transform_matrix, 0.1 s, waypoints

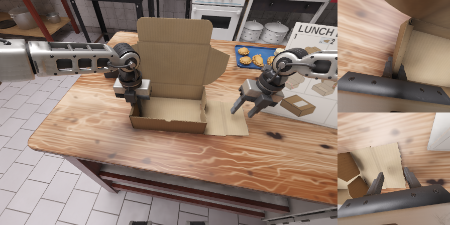R 462 -260 38, 2 21 -98, -9 -97 -21, 56. L 490 114 25, 0 0 -100, -10 -100 0, 9. Base. Head 0 52. Camera 115 0 472, 62 0 -78, 0 -100 0
right matrix: 0.995 -0.095 0.015 0.462 -0.096 -0.973 0.208 -0.260 -0.005 -0.209 -0.978 0.038; gripper: 0.056
left matrix: 0.995 -0.097 -0.003 0.490 -0.097 -0.995 -0.001 0.114 -0.003 0.001 -1.000 0.025; gripper: 0.009
base: 0.000 0.000 0.000
head: 0.000 0.901

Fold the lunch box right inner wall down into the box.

right matrix: 0.995 -0.093 0.024 0.463 -0.096 -0.972 0.217 -0.254 0.003 -0.218 -0.976 0.021
left matrix: 0.995 -0.097 -0.006 0.491 -0.097 -0.995 0.005 0.114 -0.007 -0.004 -1.000 0.025; gripper: 0.000
head: -0.001 0.899
